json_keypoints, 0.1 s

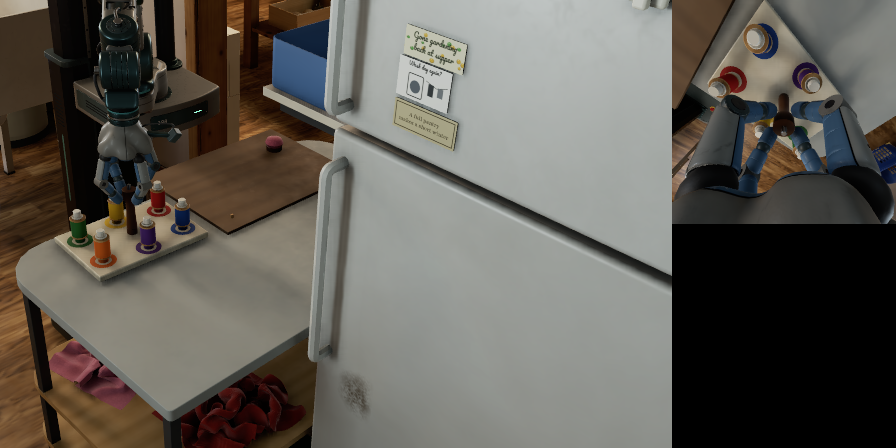R 536 -344 119, 0 0 -100, -1 -100 0, 33, tips 0 -26 157, 26 0 157, 0 26 157, -26 0 158. Camera 1808 -1103 988, -57 62 -54, 70 71 7
{"arm": {"points": [536.1, -343.8, 239.1, 536.5, -318.0, 118.9, 536.0, -370.6, 119.2], "thumb": [0.0, -25.7, 157.0], "index": [26.2, 0.0, 157.2], "middle": [0.0, 25.9, 157.5], "ring": [-26.2, 0.0, 157.8]}}

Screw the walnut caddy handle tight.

{"arm": {"points": [536.0, -343.9, 238.9, 524.7, -320.9, 118.8, 548.0, -367.7, 119.1], "thumb": [0.0, -25.1, 156.9], "index": [26.6, 0.0, 157.1], "middle": [0.0, 25.8, 157.5], "ring": [-26.1, 0.0, 157.9]}}
